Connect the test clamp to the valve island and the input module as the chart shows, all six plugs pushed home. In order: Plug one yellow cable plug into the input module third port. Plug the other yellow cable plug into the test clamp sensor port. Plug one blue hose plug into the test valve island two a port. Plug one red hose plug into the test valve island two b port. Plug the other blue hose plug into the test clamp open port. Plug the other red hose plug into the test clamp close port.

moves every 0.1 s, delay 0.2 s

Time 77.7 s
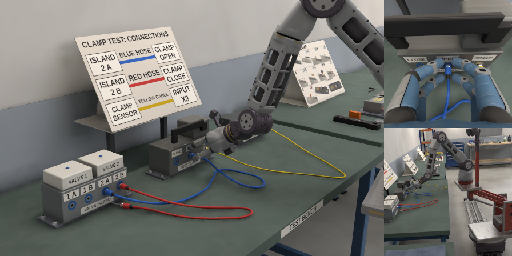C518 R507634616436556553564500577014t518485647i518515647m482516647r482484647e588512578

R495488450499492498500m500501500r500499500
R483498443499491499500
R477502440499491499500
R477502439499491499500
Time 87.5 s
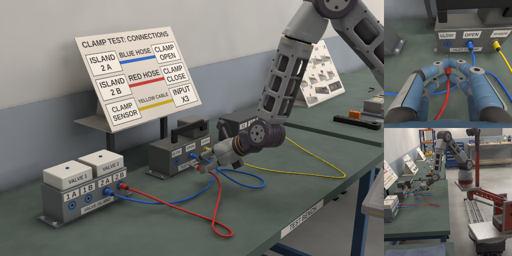C518 R510638592436555553564500577000t518496645i518505646m482509647r482491647e584515563

hold
hold
R493499506
R486499511499500499500
R482499515499500498500
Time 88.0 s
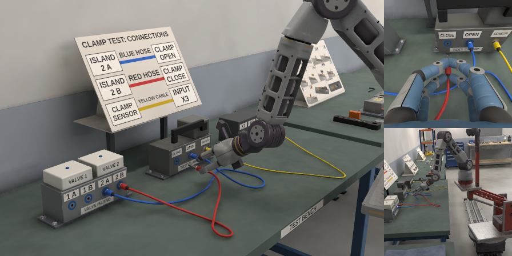C518 R509638593436555553563500577000t518496645i518505646m482509647r482491647e584515563

R483499514499500498500
R486499512
R489499509
R492499506500499501500
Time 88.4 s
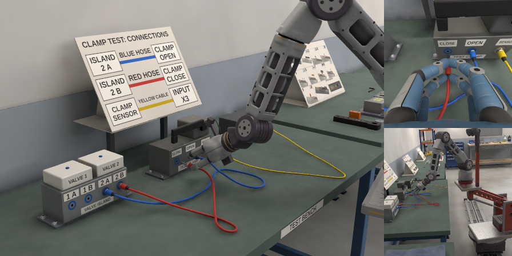C518 R503638598437558552564500577000t518496645i518505646m482509647r482491647e583516567

R494500505501499502500
hold
R499500501501500501500
hold
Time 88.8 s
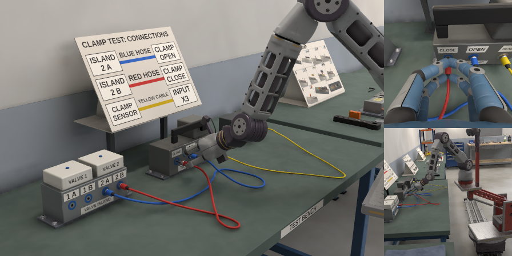C518 R499638601436556552563500578000t518496645i518505646m482509647r482491647e582517569

hold
hold
R496500503
R493500506
R491500507
